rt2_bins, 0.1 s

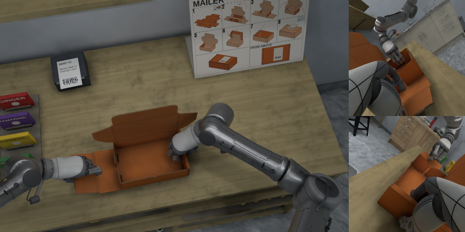R 569 -181 27, 1 0 -100, -8 100 0, 4, tips 18 44 131, 23 63 133, 7 63 133, -11 62 131. L 554 136 48, 1 -28 -96, -4 96 -28, 28, tips 15 -20 122, 17 -81 123, 7 -47 80, -10 -43 71. Base. Camera 162 -68 1298, 40 -8 -91, -20 -98 0

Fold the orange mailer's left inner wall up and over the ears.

0 128 128 128 128 128 128 255 128 128 128 128 128 128 128 128 128 128 128 128 128 119 137 137 128 128 190 128 127 128 128 128 128 128 128 128 128 128 128 128 128 128
